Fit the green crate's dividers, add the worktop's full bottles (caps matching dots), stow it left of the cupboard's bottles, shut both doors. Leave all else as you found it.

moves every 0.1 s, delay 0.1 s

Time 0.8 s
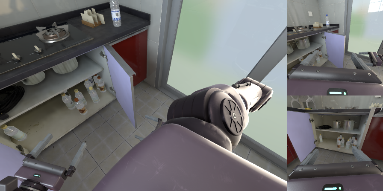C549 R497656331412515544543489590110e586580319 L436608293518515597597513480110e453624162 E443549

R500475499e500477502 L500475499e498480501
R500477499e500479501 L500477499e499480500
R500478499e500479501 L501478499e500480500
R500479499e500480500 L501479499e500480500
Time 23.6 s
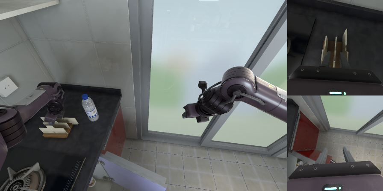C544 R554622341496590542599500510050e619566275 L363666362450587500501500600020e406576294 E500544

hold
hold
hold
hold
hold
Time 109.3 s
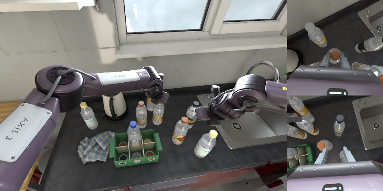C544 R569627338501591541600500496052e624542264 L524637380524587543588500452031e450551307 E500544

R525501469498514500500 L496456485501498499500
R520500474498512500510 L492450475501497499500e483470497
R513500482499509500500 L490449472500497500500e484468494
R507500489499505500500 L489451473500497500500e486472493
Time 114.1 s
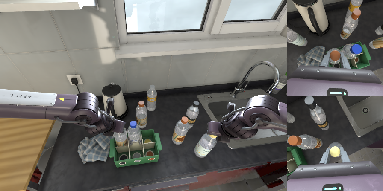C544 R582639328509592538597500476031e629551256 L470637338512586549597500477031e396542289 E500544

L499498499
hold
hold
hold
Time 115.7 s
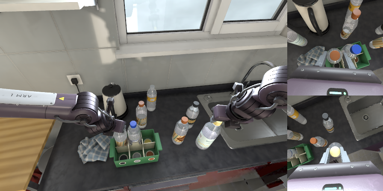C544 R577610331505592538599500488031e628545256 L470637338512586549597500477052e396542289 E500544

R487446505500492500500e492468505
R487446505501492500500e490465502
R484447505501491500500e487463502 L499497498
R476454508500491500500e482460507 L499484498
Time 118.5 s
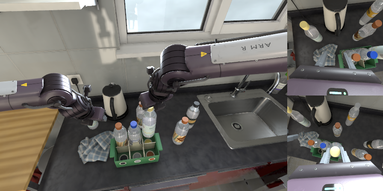C544 R507608342483592535591500542031e584517292 L448626340504591542600500491052e385538275 E500544

hold
hold
R500505499501500500500
R500513500
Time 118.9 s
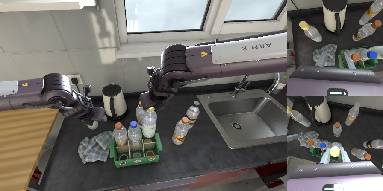C544 R507609342484592535591500542031e583517293 L449626340504591542600500491052e385538275 E500544

R501516499501500500500 L501499499
R501515499
R501514498
R501514498
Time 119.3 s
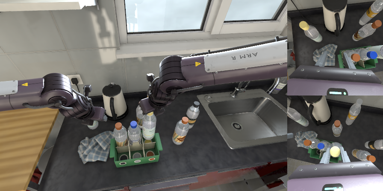C544 R507616342484592536591500542031e583520295 L449626340504591542600500491052e385538275 E500544

R501515498
R501517498
R501520498e494510507
R501523499e493511507
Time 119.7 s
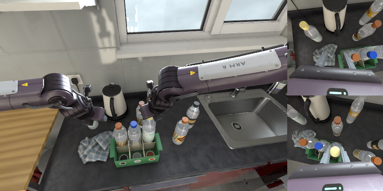C544 R507626342484592536591500542031e581526298 L449626340504591542600500491052e385538275 E500544

R501523499
R501521498
R501515498
R501510498
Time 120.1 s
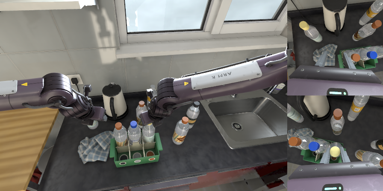C544 R507636342484592536591500542031e579531301 L449626340504591542600500491052e385538275 E500544

hold
R501499498
hold
hold
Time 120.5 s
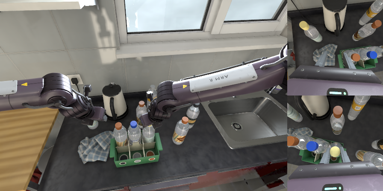C544 R507637342484592536591499542031e579532301 L449626340504591542600500491052e385538275 E500544

R500501499500500500521
hold
hold
hold
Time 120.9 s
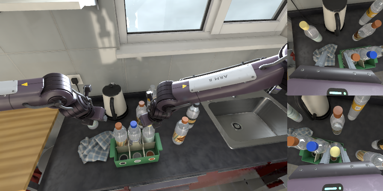C544 R507638343484592536591499542038e578532302 L449626340504591542600500491052e385538276 E500544

R501500499
hold
R502490498
R502474498
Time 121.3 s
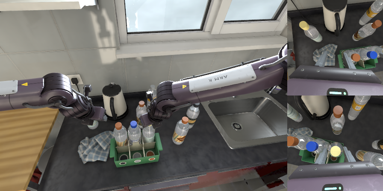C544 R507636342484592536591499543052e579531301 L449626340504591542600500491052e386538275 E500544

R512470504500503500505
R531479512501508500500e520489488
R545489518502511501510e527497487
R551495521502513501500e533511488
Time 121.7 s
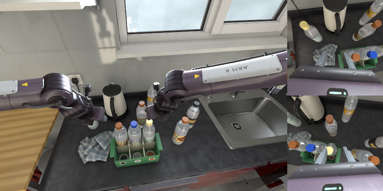C544 R519627348487591539594499533055e589527296 L449626341504591542600500491052e386538276 E500544

R553500522501513500500e531515489
R552501522502513500500e528517489
R551500521502512500500e526517488
R551500520502512500500
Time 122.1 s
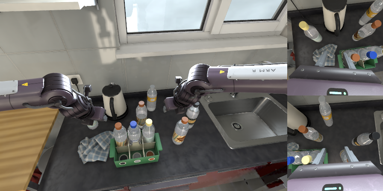C544 R541627358495590543599499514062e602534290 L448626340504591542600500491052e385538275 E500544

R551499520502512500500
R551500520502511500500e516513490
R547500519502511500500e514516492
R541500517501510500500e508509495
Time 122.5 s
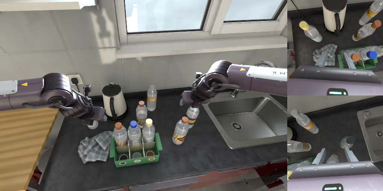C544 R564627367502589546600500496062e610539284 L448626340504591542600500491052e385538276 E500544

R532500512501507500500e503503498
R520499508501504500500
R511499503501503500500
hold
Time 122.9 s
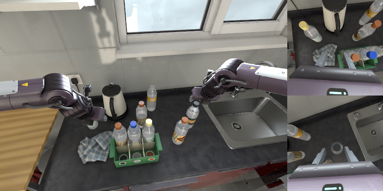C544 R574628372505589546599500488062e612540283 L448626340504591542600500491052e385538275 E500544

R500499499
hold
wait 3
R498499499
hold
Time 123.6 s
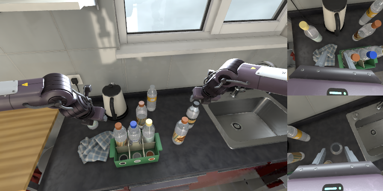C544 R574628372506589546599500488062e612540283 L448626340504591542600500491052e385538275 E500544

hold
hold
R503510503500500500493
R506521507499500500486
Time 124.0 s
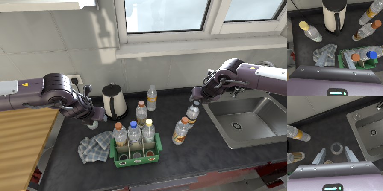C544 R574628372505588546599500488062e611541284 L448626340504591542600500491052e385538276 E500544

R504524505
R501520502
R500511499
hold
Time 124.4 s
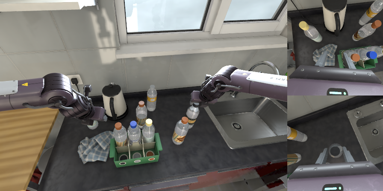C544 R575638374506589545599500488048e609545286 L448626340504591542600500491052e385538275 E500544

hold
R500499498501500500460
R500499499500500500460
R500500499500500500466
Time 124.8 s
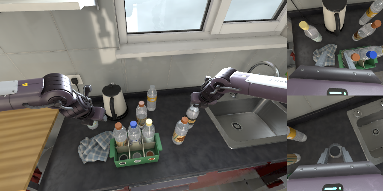C544 R575638374506589546599500488031e610545286 L448626340504591542600500491052e385538276 E500544

hold
hold
hold
hold
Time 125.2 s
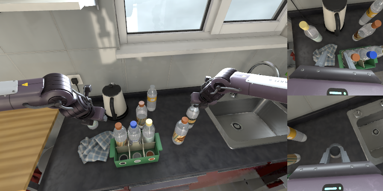C544 R575638374506589546599500488031e610545286 L448626340504591542600500491052e385538276 E500544

R497487499500499500500 L488500498500497500500
R492473498500498500500 L474500496500494500500
R478460498501496500500 L465499494501492500500
R465456495501493500500 L460500492501491499500
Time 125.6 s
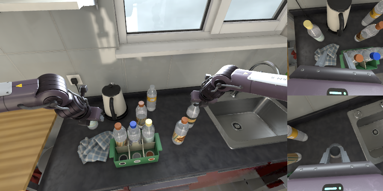C544 R572632373505589545599500490031e609541284 L441626339501591542600500497052e379541268 E500544

R459457494500491500500 L458500492500491499500
R460460495500492500500 L459500494500491500500
R461462496501492500500 L465501495500492501500
R462461495501491500500 L471501496500494501500
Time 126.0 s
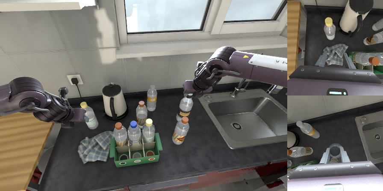C544 R556614372499589546600500502031e605534288 L424627337496590543599499511052e374546256 E500544

R463461492500492500500 L480499496500495500500
R463461490500492500500 L488498497500497500500
R463461487500491500500 L495499498
R464461486500492500500e483481502
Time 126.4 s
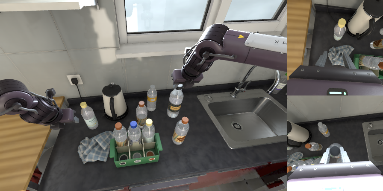C544 R538598369493589545599500516031e598526289 L415627336494591542599499517052e372548252 E500544

R465462485501492501500e482480501
R464463484501492501500
R462468481500491500500
R460474477500491500500
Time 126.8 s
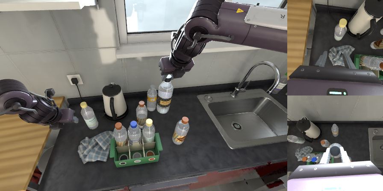C544 R522582362487589544596500528031e590518290 L415627336493591542599500516052e373548252 E500544

R459484472500491500500
R458491469500491500500
R459496467500492501500e480493504
R460498465501492501500e480493504
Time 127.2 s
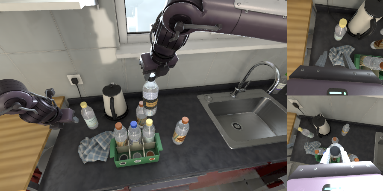C544 R503576350482589542591500541031e582514291 L416627336493591542599500516052e373548252 E500544

R462498463501491500500e479494504
R463498461500491500500e479494503 L501499498
R466499459500492501500e479495502
R468501458500492501500e480496502
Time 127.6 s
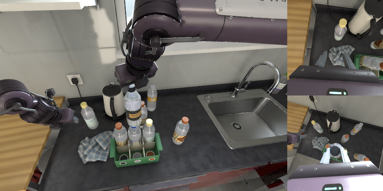C544 R487576336477589540586499551031e575512292 L416627336493591542599500516052e373548252 E500544

R473514463500491500500e482502506
R479528471500490500500e485509510
R489541482500491500500e491517513
R497547492500493500500e496521514
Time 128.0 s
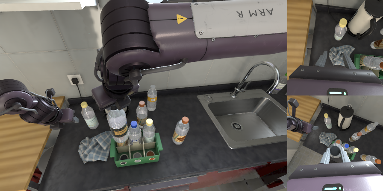C544 R474586320471589536577500564031e567515296 L416627337493591542599499516052e373548253 E500544

R501544496500494500500e498521513
R501535497500495501500e498519511
R501524496500497501500e498513507
R501514497500498500500
